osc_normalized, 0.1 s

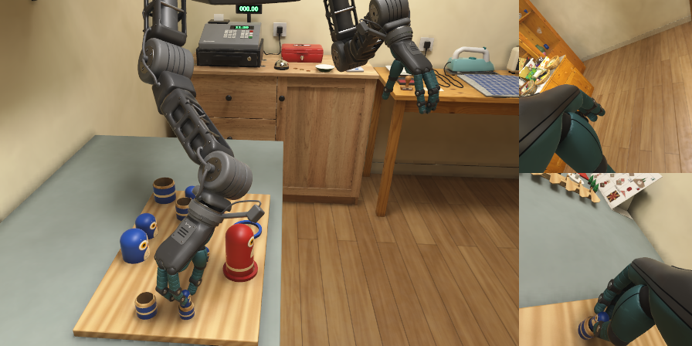R 583 -470 875, -3 -3 -100, 22 -97 2, 10, tips 15 33 124, 24 56 126, 7 58 125, -10 42 56. L 490 146 1104, 0 0 -100, -100 0 0, 96, tips 15 12 123, 21 -106 124, 4 -106 125, -13 -107 122. Base. Camera 1116 -647 1405, -75 47 -47, 52 85 1

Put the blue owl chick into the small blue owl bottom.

[-0.002, 0.000, -0.030, 0.000, 0.000, 0.000, 1.00, 0.000, 0.000, 0.000, 0.000, 0.000, 0.000, 0.000, 0.000, 0.000, 0.000, 0.000, 0.000, 0.000, 0.000, 0.000, 0.000, 0.000, 0.000, -1.00, 0.000, 0.000, 0.000, 0.000, 0.000, 0.000, 0.000, 0.000, 0.000, 0.000, 0.000, 0.000, 0.000, 0.000, 0.000]
